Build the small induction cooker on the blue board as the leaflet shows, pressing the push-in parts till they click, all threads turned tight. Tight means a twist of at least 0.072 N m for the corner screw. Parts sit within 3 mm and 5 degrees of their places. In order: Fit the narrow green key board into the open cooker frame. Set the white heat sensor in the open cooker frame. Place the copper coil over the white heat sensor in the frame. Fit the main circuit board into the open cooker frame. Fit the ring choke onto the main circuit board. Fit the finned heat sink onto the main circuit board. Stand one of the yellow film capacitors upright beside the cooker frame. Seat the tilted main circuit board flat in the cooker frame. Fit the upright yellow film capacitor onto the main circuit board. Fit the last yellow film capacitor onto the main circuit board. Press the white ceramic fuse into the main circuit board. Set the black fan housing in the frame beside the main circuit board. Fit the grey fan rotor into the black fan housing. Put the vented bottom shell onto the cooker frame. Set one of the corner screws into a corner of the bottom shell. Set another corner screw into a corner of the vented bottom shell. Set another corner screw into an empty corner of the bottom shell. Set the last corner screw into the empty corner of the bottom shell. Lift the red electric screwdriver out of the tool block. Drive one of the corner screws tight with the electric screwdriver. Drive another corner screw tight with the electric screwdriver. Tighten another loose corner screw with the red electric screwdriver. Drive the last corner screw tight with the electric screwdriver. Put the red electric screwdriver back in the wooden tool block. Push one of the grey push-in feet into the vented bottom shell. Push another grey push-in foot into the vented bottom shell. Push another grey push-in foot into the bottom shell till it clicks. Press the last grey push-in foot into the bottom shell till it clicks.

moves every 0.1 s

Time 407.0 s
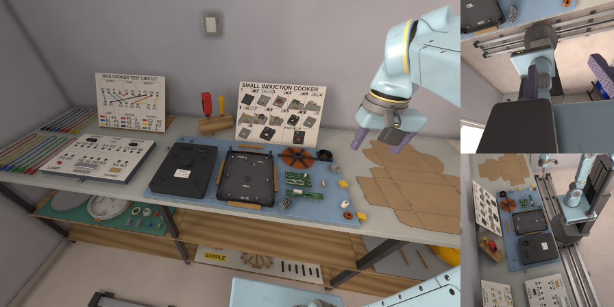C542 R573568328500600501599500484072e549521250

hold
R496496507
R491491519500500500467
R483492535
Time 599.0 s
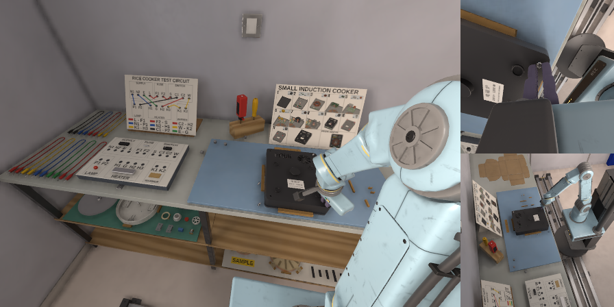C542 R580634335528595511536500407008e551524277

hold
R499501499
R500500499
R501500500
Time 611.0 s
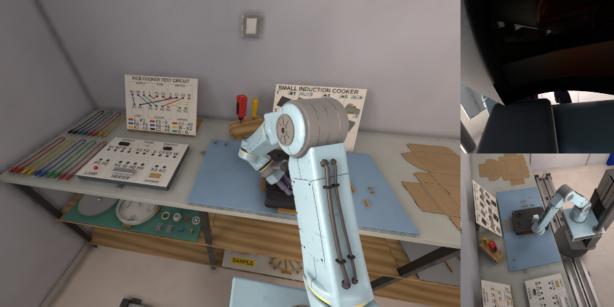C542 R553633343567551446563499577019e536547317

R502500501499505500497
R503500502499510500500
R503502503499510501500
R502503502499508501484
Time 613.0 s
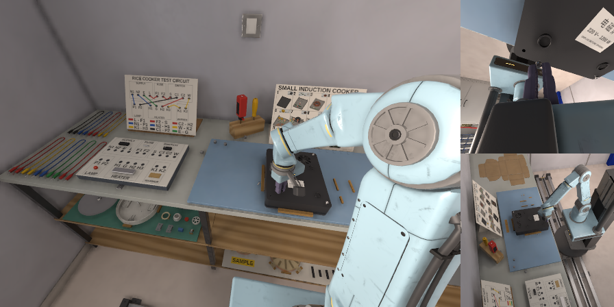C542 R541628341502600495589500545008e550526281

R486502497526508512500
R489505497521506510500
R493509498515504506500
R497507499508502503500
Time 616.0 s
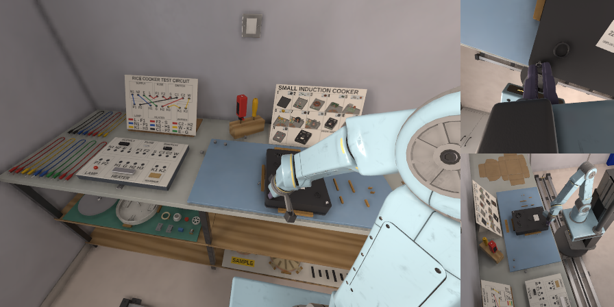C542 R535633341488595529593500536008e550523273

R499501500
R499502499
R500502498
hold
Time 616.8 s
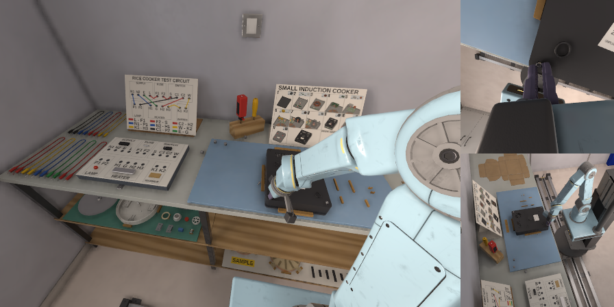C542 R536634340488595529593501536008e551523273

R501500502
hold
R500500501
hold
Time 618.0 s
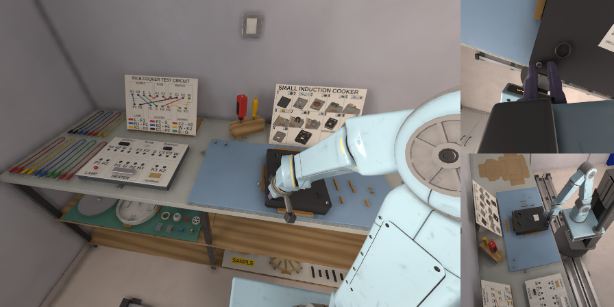C542 R535634340488595529593501536015e551523274

R499500500
R499498500
R499494500
R499490500
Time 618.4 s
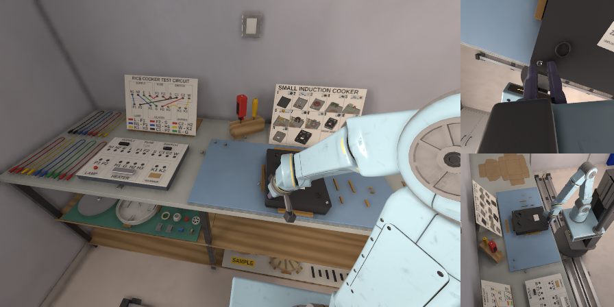C542 R535632340488595529593501536015e550523272

R500487500
R499487501499496500500
R498488504498490499500
R496491507498482498500
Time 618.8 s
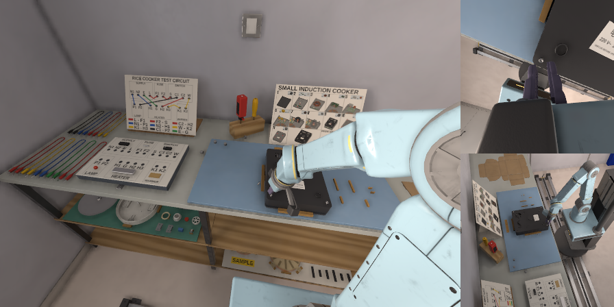C542 R534627342487596526589500546015e550522269

R494495509497474498500
R493498511496470497500
R494500512496469496500
R493500512496468496500
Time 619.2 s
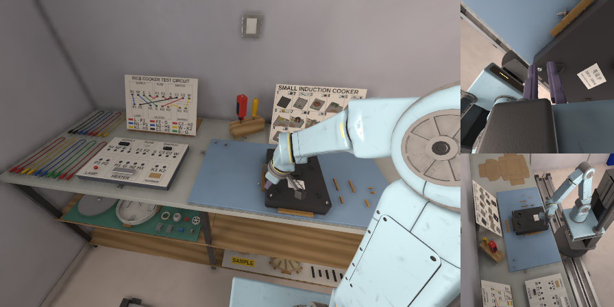C542 R531626346483598513560500580015e552524276

R494500511497468496500
R494500511498468495500
R493500511499468495500
R493501512499468495500
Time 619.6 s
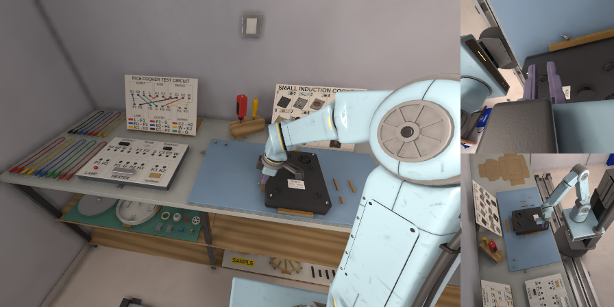C542 R529626351487599502514499599015e553527285

R493501512500468495500
R493502512500469495500
R493503511501469495500
R494507511502469495500
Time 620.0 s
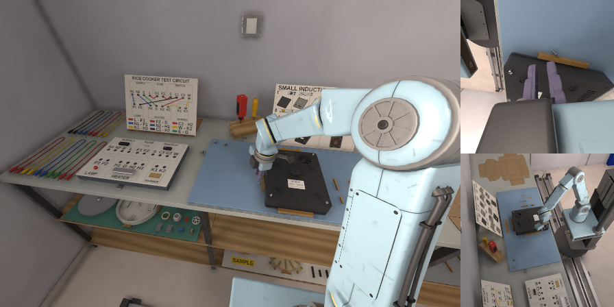C542 R526627356495600499466499594015e553530293

R494511511502469495500
R495517510502475496500
R496524505502486498500
R498521501501494499500
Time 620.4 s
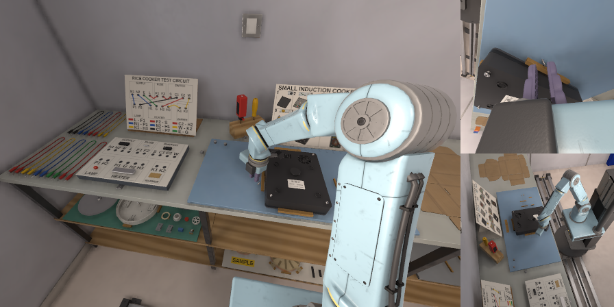C542 R524636359500600500439500579015e553534301

R500511501
hold
hold
hold
R506502507500507501500
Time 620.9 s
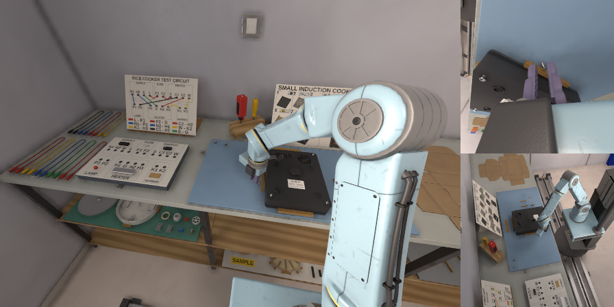C542 R524637360500600501438500579015e553535303

R511506514500513501500
R510515513500511501500
R505523507500507500500
R502523503
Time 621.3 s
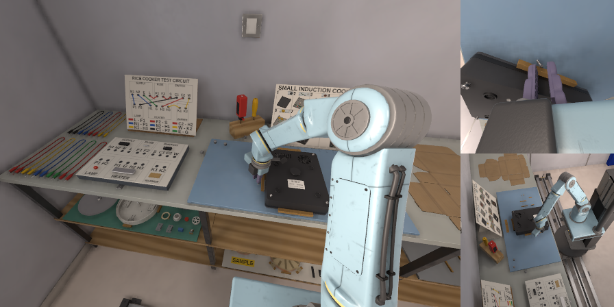C542 R527643365499600500451499587015e554539308

R501518501500501500485
R500509500
R500504501
hold
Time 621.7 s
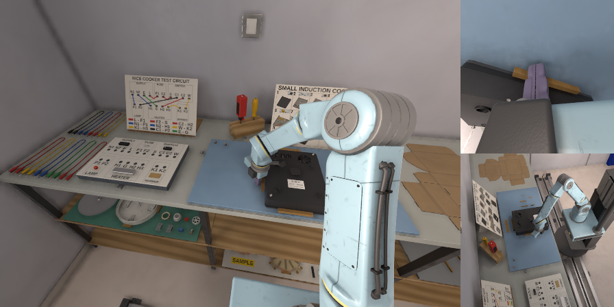C542 R527647365499600501452499588000e553541311

R501504500
hold
hold
R501502500500500500510
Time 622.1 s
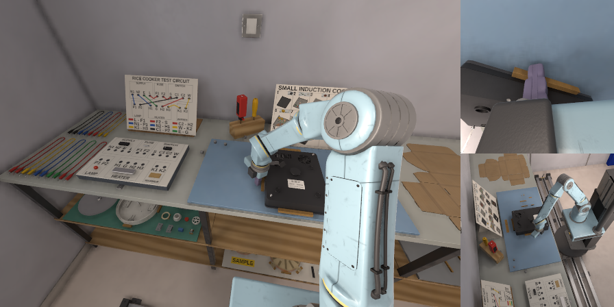C542 R527647365499600501452499588000e553541311

R501500500
R501496500
R500491499
R500486499
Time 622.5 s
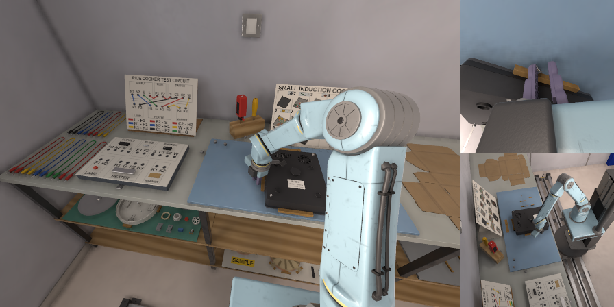C542 R527645365499600501452499588016e554540309

R499484500
R496485497
R493486493
R491489490500500500497
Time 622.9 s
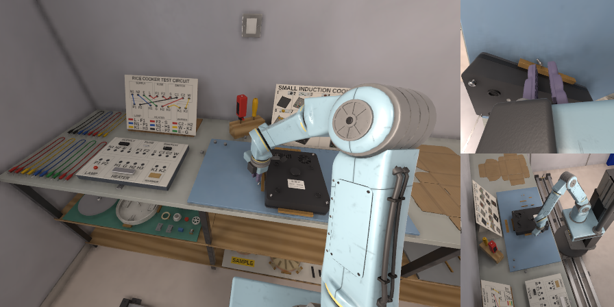C542 R526638363499600501452499588016e553537305

R490495490500500500497
R493498493
hold
hold
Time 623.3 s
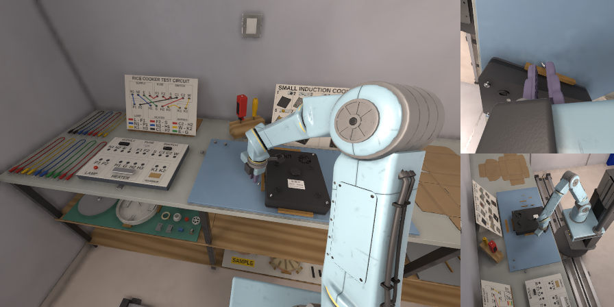C542 R523637360499600501452499588013e552535303

hold
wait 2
R505507503499508500504
R510513506499516500500
R511517507500517500500
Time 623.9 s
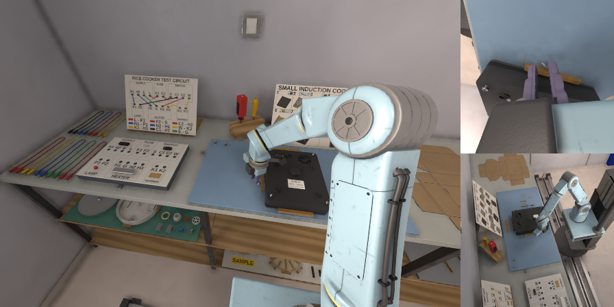C542 R525640362499600500463500593017e552537305

R508518505500514500500
R505518503500508499500
R502516501
R500509500
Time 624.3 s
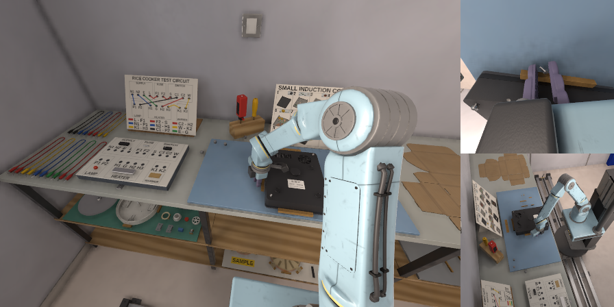C542 R528647363500600500476500597017e551540310

R500503500500500500500
R499500502
R498500505
R498500506
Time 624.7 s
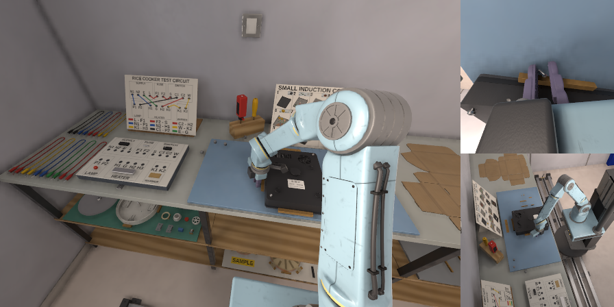C542 R527648364500600500476500597017e551540311

R499500505500500500483
hold
hold
hold
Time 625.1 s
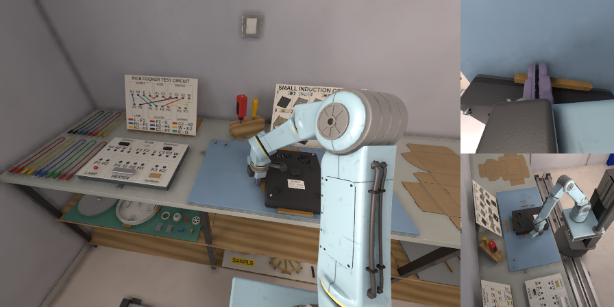C542 R527648366500600500476500597003e551541311

hold
hold
hold
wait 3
R500485500
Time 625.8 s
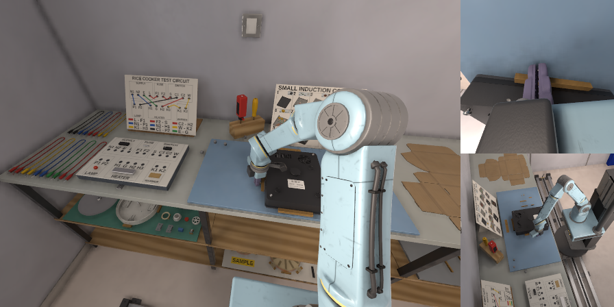C542 R527648365500600500476500597003e551541311

R502468500500501500500
R509456497500505501500
R520455495500510501500
R537470490500519500500
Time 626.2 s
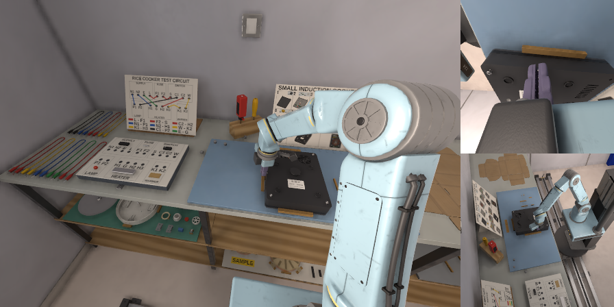C542 R533629364499600501487499599003e553534300

R547491487499525500500
R541507489499522500500
R527512493500515500500
R512509497
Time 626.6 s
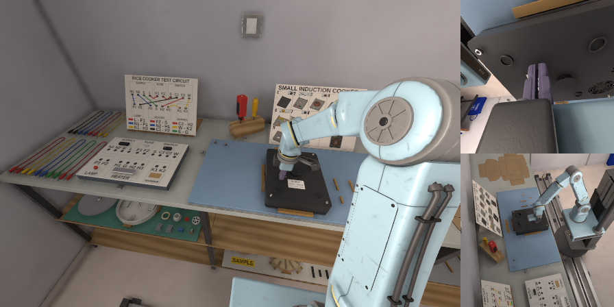C542 R549632360499600500516500599003e558531295

R504504499500502499500
hold
hold
R500505500500499500500
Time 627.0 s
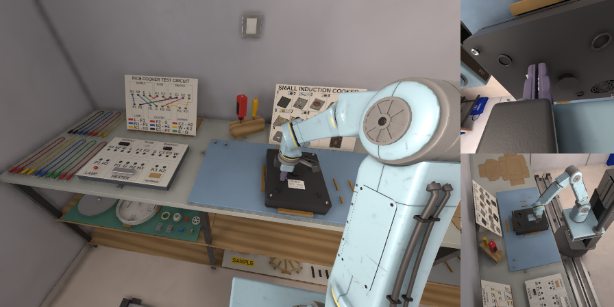C542 R549632360500600501516500599003e558531295

R499510500500498500513
R499508500
hold
R500500500
